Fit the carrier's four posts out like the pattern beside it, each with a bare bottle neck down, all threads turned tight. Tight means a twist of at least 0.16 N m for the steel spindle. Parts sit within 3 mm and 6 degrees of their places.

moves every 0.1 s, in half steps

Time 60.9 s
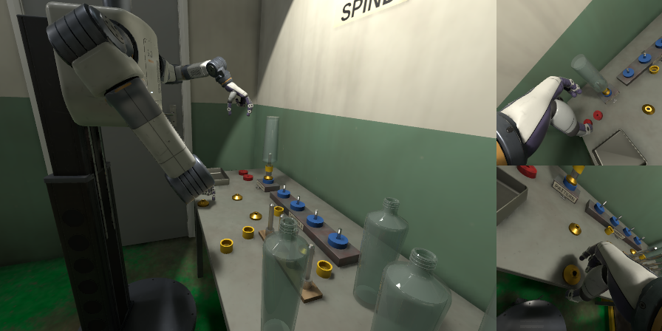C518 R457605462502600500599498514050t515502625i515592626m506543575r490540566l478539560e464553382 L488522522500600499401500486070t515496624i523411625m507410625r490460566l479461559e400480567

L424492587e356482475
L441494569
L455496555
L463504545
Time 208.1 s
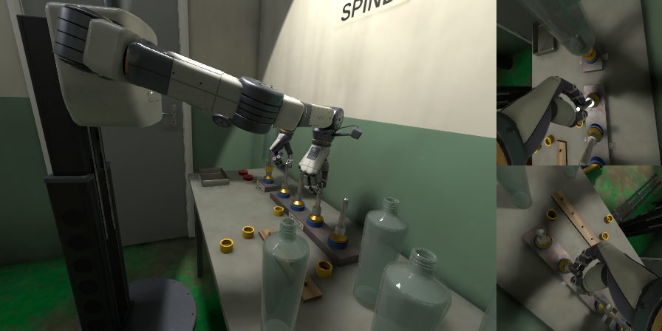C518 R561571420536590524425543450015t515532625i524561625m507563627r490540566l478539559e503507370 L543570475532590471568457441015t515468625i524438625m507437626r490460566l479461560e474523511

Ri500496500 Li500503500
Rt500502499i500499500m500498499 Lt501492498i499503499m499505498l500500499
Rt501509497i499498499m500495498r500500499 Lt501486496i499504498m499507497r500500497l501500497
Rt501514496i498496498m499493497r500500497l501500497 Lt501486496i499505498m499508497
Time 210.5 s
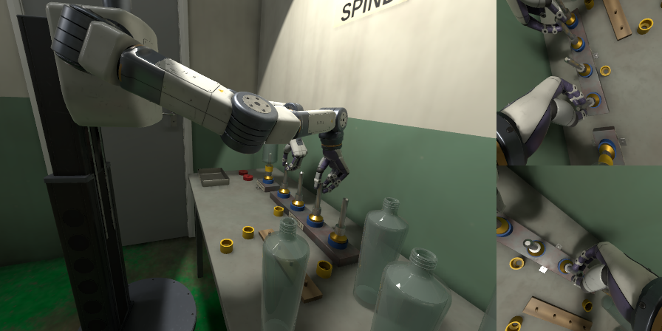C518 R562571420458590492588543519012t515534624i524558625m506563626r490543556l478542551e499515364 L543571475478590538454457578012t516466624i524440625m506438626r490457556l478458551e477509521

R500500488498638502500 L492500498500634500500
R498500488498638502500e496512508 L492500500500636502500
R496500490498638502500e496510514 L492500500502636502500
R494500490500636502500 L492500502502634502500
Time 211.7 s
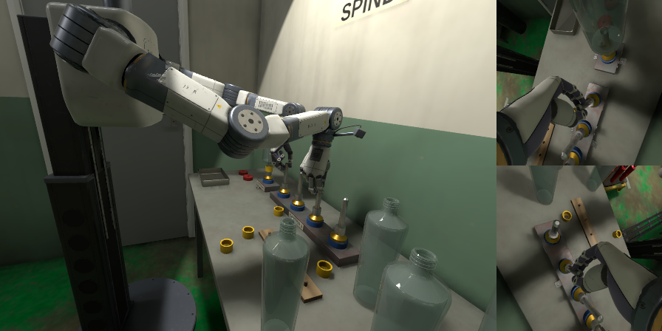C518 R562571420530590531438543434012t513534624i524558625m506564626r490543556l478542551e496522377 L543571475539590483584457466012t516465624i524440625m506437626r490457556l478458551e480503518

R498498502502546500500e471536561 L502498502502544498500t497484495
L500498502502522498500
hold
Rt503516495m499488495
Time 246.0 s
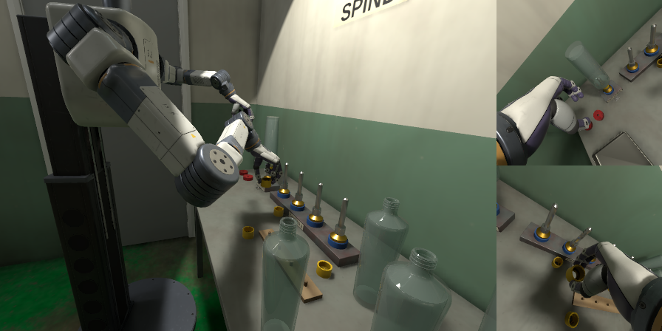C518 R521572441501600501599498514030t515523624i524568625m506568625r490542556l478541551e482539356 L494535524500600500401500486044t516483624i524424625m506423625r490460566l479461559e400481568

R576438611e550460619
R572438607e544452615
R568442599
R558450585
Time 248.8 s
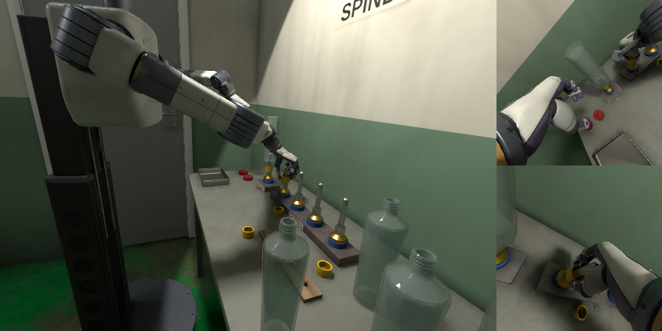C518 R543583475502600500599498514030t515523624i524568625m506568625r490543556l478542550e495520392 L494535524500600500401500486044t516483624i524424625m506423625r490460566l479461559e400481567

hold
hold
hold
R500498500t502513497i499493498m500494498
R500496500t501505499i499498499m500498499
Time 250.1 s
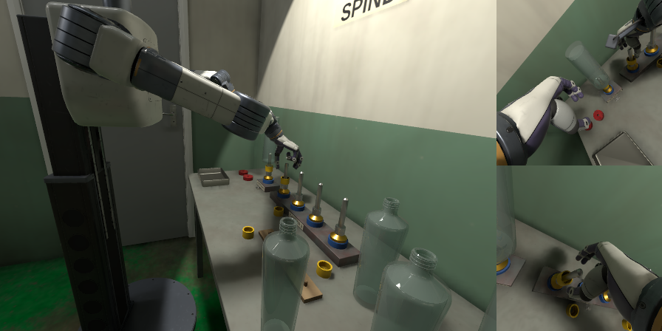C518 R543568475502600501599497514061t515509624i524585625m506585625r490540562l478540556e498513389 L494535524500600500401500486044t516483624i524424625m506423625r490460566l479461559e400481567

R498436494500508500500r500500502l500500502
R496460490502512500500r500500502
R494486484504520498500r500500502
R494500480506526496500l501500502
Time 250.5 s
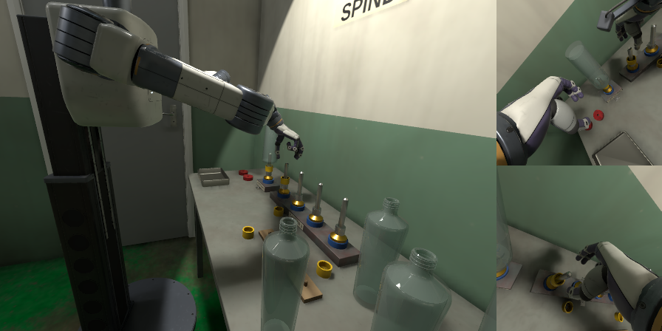C518 R543559473503600502600497507061t515509624i524585625m506585626r490541565l478540558e500510388 L494535524500600500401500486044t516483624i524424625m506423625r490460566l479461559e400481567

R491512472508536496500
R487516464510546494500e494520494
R483520458512556494500
R481520454512564492500
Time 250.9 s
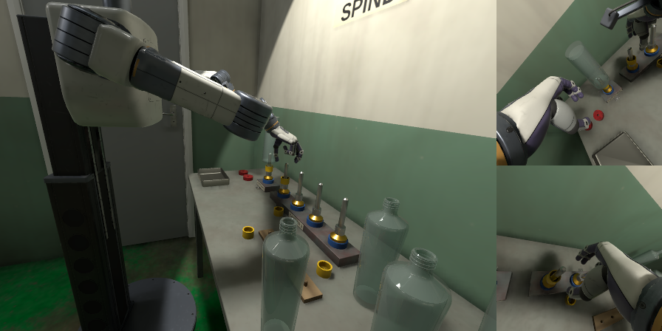C518 R541562467508599507597494479061t515509624i524585625m506585626r490541566l479540559e498514386 L494535524500600500401500486044t516483624i524424625m506423625r490460566l479461559e400481567

R481522450514568492500
R481520450514568492500
R481522450514566492500e482534502
R483520454512564492500e482530504
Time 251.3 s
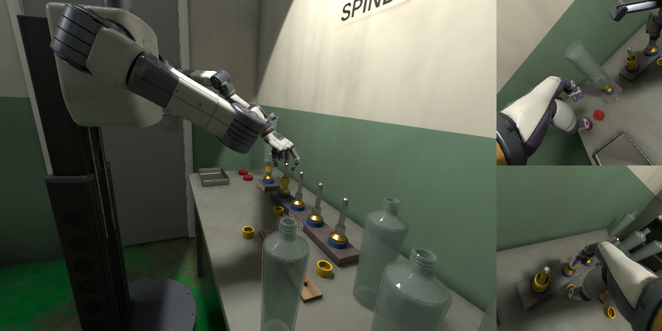C518 R538565459515598511582493443061t515509624i524585625m506585626r490541566l479540559e495522386 L494535524500600500401500486044t516483624i524424625m506423625r490460566l479461559e400481567

R485518460510554494500e484526504
R487516468508546496500e484524504
R490512476506534496500
R492514480504528496500
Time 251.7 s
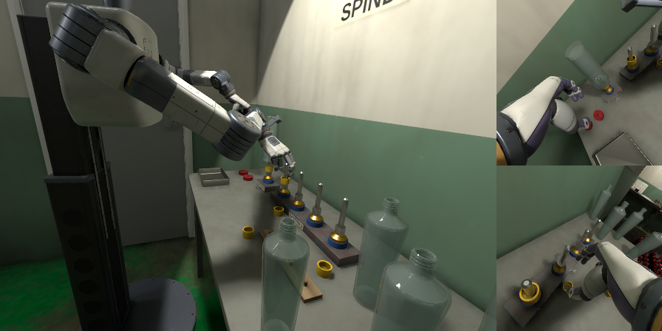C518 R535568451523597511558496418061t515509624i524585625m506585626r490541566l479540559e492526387 L494535524500600500401500486044t516483624i524424625m506423625r490460566l479461559e400481567

R494530482504524496500
R492554484504522498500
R494586486504518498500
R496606490504514498500e478528508
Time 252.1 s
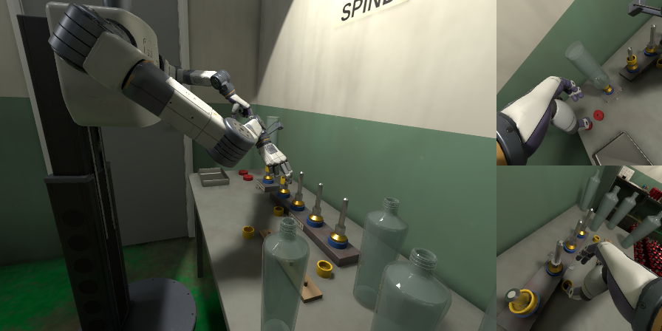C518 R534577448527596510543497410061t515509624i524585625m506585626r490541566l479540559e488531387 L494535524500600500401500486044t516483624i524424625m506423625r490460566l479461559e400481567

R496614494502510500500e490510512
R498606496e496500518
R500588498500502500500e490506520
R500566498e486512516
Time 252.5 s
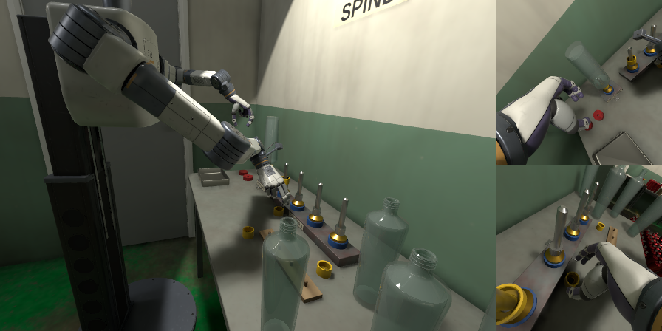C518 R534595447528596509539498408061t515509624i524585625m506585626r490541566l479540559e486533390 L494535524500600500401500486044t516483624i524424625m506423625r490460566l479461559e400481567

R500538500
hold
hold
hold
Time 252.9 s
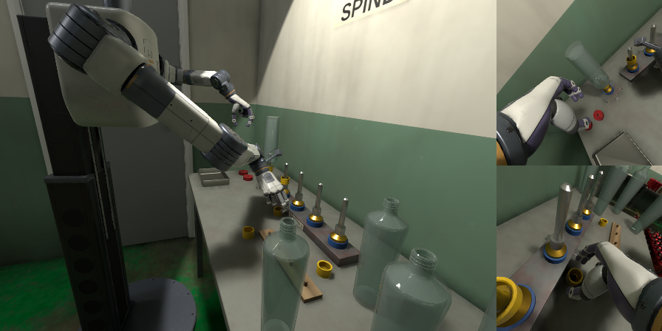C518 R534602447528596509539498408061t515509624i524585625m506585626r490541566l479540559e484534392 L494535524500600500401500487044t516483624i524424625m506423625r490460566l479461559e400481567

R500512500t500505500i499495500m500495500
R500524500
R500528500t500505500i500495500m500495500
R500520500t500504500i500495500m500495500
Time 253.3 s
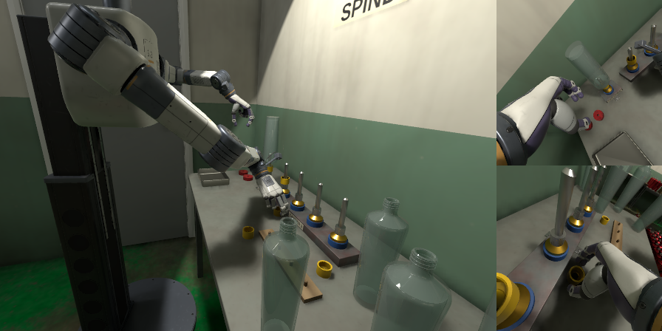C518 R534606447528596509539498408051t515514624i524580626m506579626r490541566l479540559e483535393 L494535524500600500401500486044t516483624i524424625m506423625r490460566l479461559e400481567

R500512500t500504500i500495500m500495500
Rt500504500i500495500m500494500
Rt500504500i500495500m500494500
Rt500504500i500495500m500494500
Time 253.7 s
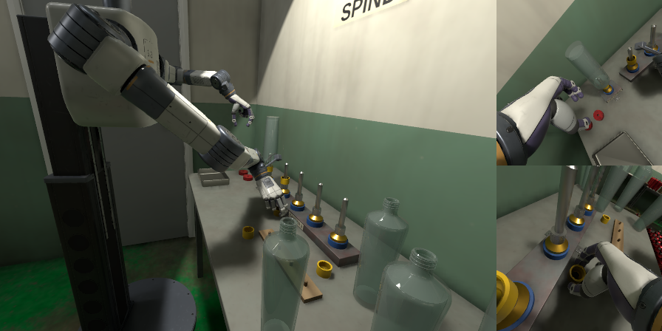C518 R534607447528596509539498408041t515518624i524574626m506573626r490541566l479540559e483536393 L494535524500600500401500486044t516483624i524424625m506423625r490460566l479461559e400481567

Rt500504500i500494500m500494500
Rt500504500i500494500m500494500
Rt500501500i500494500m500497500
Rt499500500i500494500m500500499
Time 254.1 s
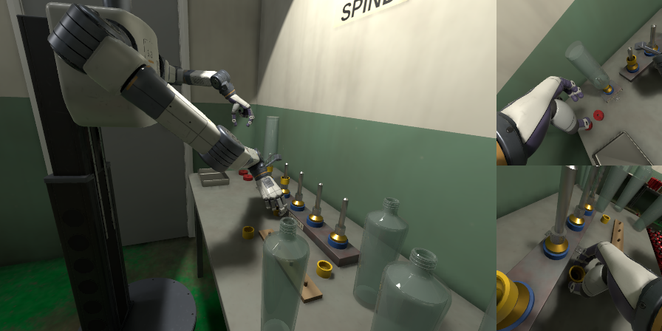C518 R534607447528596509539498408034t515519625i524567626m506568626r490541566l479540559e483536393 L494535524500600500401500486044t516483624i524424625m506423625r490460566l479461559e400481567

Rt500504499i500498499m500497498
R500490500t501512498i499497499m500494498r500500499l500500499
R500472500t501516497i499496498m500493498r500500497l500500497
R500446500
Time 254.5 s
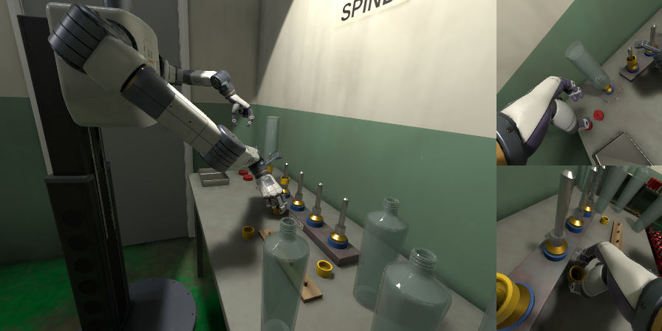C518 R534604447528596509539498408031t515521624i524567625m507568625r490541564l479540557e483536393 L494535524500600500401500486044t516483624i524424625m506423625r490460566l479461559e400481567

R498424500502498500500t501513498i499494499r500500497e529476471
R496416498500494500500m499493498r500500497l501501498
R494424498500490500500t501515497i499493498m499492497l501501498
R492440498500486500500t501517496i499492498m499491497r500500497l501501498
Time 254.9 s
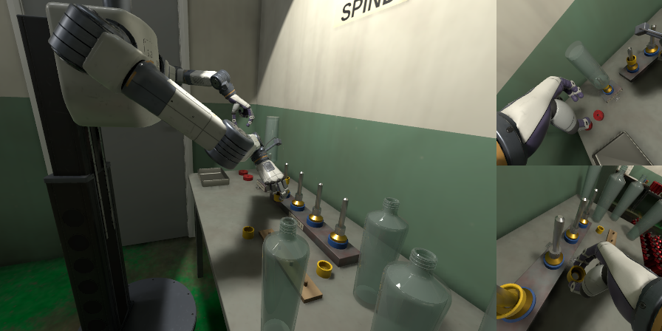C518 R533591447528596511542498409031t515521624i523567626m506568625r490541561l479540555e488531387 L494535524500600500401500486044t516483624i524424625m506423625r490460566l479461559e400481568

R490452498500484500500t501518496m500490497r500500497l500500498
R488452498500478500500t501516497i499493499m500492498l500500498
R486444496500470500500t501513498i500494499m500493498r500501497l500500498
R492428496500458500500l500501498e531462443
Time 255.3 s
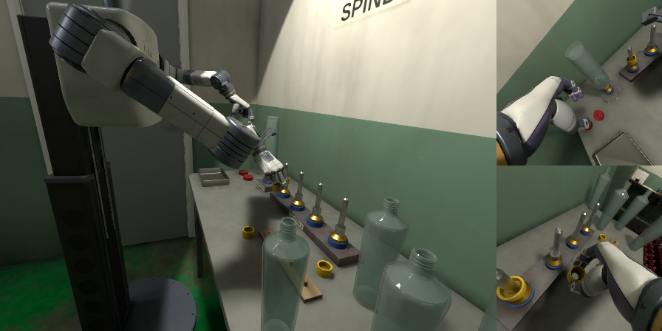C518 R531580446525595515557498418031t515521625i524567626m506567626r490541558l479541552e491529380 L494535524500600500401500486044t516483624i524424625m506423625r490460566l479461559e400481567

R504416494500448500500e537446433
R524410494500438500500t501514497i499494498r499501499e539434427
R546416497500434502500t501515497m500492497e533432425
R568430499500436500500r499501499e525436434
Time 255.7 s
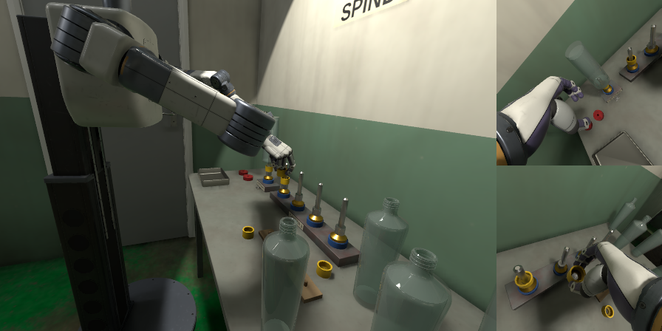C518 R536564446517596524584498446031t515521625i524566625m506567625r490542556l478542551e498518367 L494535524500600500401500486044t516483624i524424625m506423625r490460566l479461559e400481568

R582446501500442500500t501516496i499493498r500501499e519442446
R580464503500454500500t501517496m500491497
R572478503500466500500t501518496i499492498
R554494503502478500500
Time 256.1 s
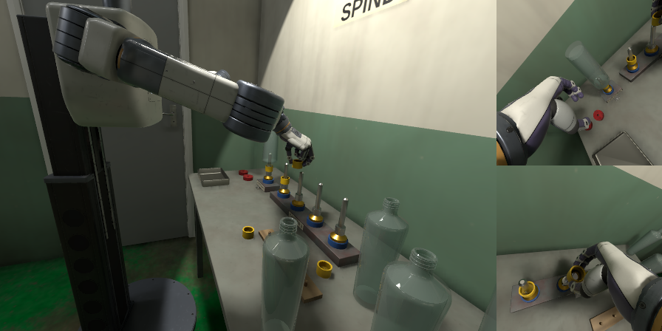C518 R549557447510596527596498472031t515521624i524566625m507567625r490543556l478542551e501509360 L494535524500600500401500486044t516483624i524424625m506423625r490460566l479461559e400481568

R536510501502486500500m499490497
R518518500
hold
hold
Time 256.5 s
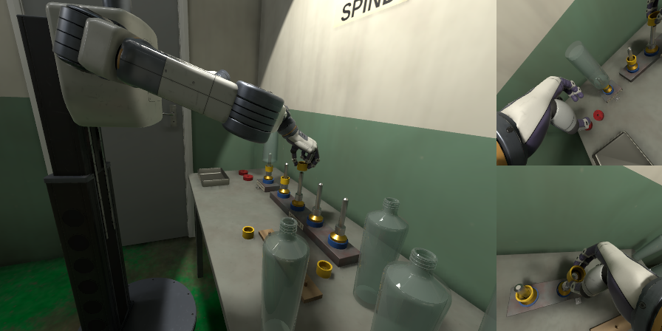C518 R553559447508596528597499476031t515521624i524566625m506567626r490543556l478542551e501509359 L494535524500600500401500486044t516483624i524424625m506423625r490460566l479461559e400481567

hold
R500508502494500498500
R500514502490500498500
R500518504490500498500
R500520502
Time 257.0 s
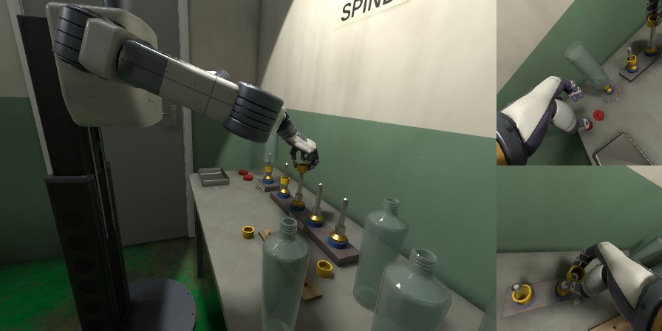C518 R553561447509597524597497476031t515521624i524566625m506567626r490543556l478542551e501510361 L494535524500600500401500486044t516483624i524424625m506423625r490460566l479461559e400481567

R500534500e498508506
R500546498
R500554500
R500554500
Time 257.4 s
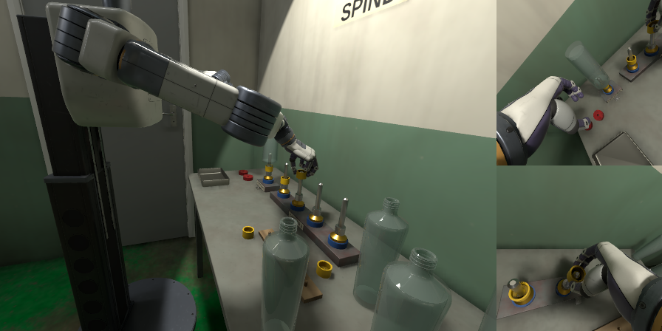C518 R553569447510597523597496476031t515521624i524566625m506567626r490543556l478542551e500512362 L494535524500600500401500486044t516483624i524424625m506423625r490460566l479461559e400481567

R500554500
R500554500
R500554502
R500554500e492520510
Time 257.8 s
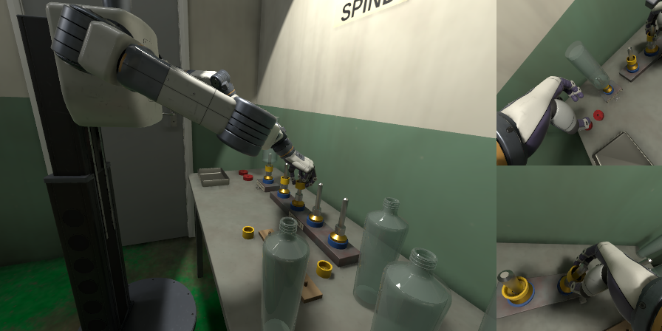C518 R553579447509597523597496476031t515521624i524566625m506567626r490543556l478542551e498518364 L494535524500600500401500486044t516483624i524424625m506423625r490460566l479461559e400481567

R500540500
R500524500
hold
R500502500
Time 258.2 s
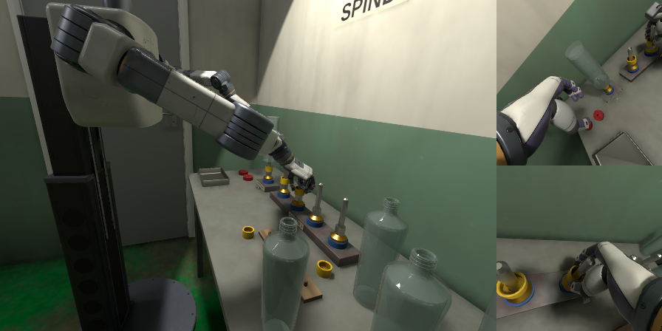C518 R553584447510597524597496476031t515521624i524566625m506567626r490543556l478542551e497519365 L494535524500600500401500486044t516483624i524424625m506423625r490460566l479461559e400481567

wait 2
R500500500t501509498i499496499m500495498
R500498500t499500500i500500501m500499500
R500496500t500498500i500502500m500502500
R500492500t500496500i500504500m500504500
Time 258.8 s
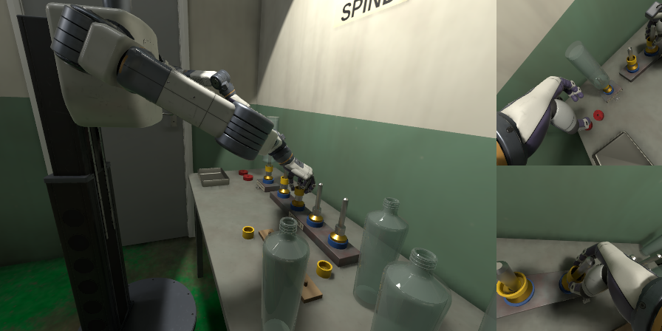C518 R553584447510597523597496476033t515520624i524567626m506568626r490543556l478542551e497519365 L494535524500600500401500486044t516483624i524424625m506423625r490460566l479461559e400481567

R500476500t500491499i500513499m500513499r500499502l500499502
R500458500t500486500i500517500m500517500r500497503l500499504
R500432500t500492500i500513500m500513500r500498506l500499503
R500412498t500497500m500506500r500499504l501499505e516458484
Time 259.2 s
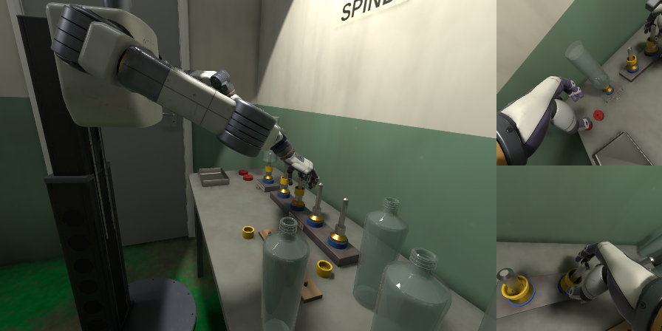C518 R553577447510597523597496476061t515508624i524583626m506584626r490540559l478540554e498517364 L494535524500600500401500486044t516483624i524424625m506423625r490460566l479461559e400481567

R500396500r500500503e520446484
R498392498500496500500r500500502l501499504
R492410496498492500500t500501500r500500502
R486434490498488500500r500500502
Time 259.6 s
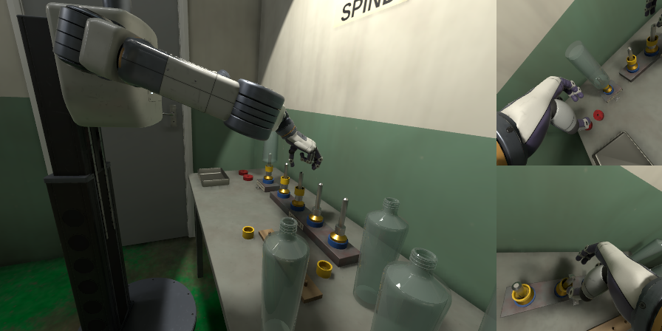C518 R553558447510597524597496478061t515509624i524584626m506585625r490540563l479539558e502508360 L494535524500600500401500486044t516483624i524424625m506423625r490460566l479461559e400481567

R480468488496484500500m500499500r500500502l500500501
R480492484496482498500r500500502
R474514482496478498500r500500502
R470526477496474498500
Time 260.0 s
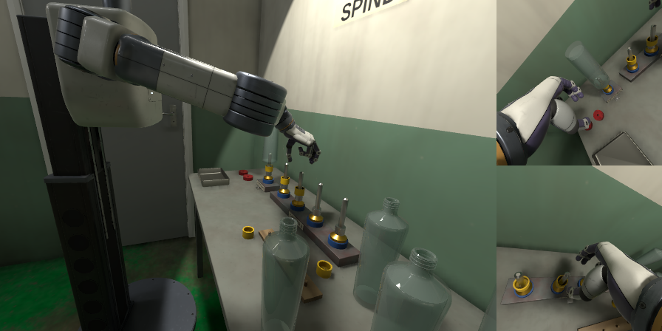C518 R549555444508597522599494489060t515509624i524584626m506584625r490540565l479539559e501506354 L494535524500600500401500486044t516483624i524424625m506423625r490460566l479461559e400481567

R459538469494464498500e483502440
R451546461494456498500e477500430
R439556453492446496500e469502419
R433560449490440496500e465500417
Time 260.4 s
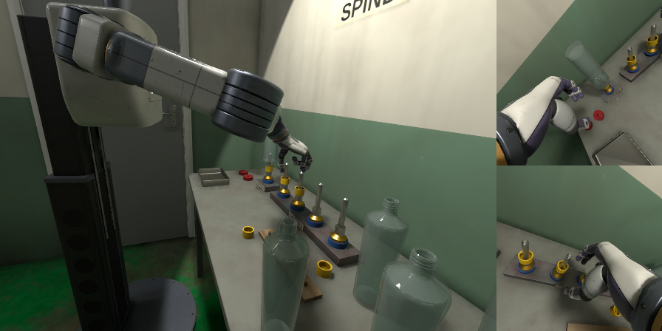C518 R540563437504598520598492516060t515509624i524584626m506584625r490540566l479539559e497506342 L494535524500600500401500486044t516483624i524424625m506423625r490460566l479461559e400481568

R427566447488436496500e463498421
R429564447490436496500e463492427
R427564447490438496500e465490435
R427564447490438496500e471484445
